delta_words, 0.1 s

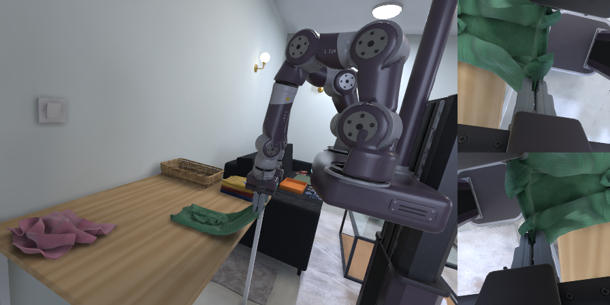R 184 315 794, -6 99 -13, -93 -1 38, 7. L 144 314 690, 5 99 13, 93 1 -38, 7. Base. Camera 463, 3 19 98, 99 -14 0

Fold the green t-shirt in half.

R left 1 down 1 away 1 tipaway 0 close 1 L left 2 down 1 away 1 tipaway 0 close 1 B500500500
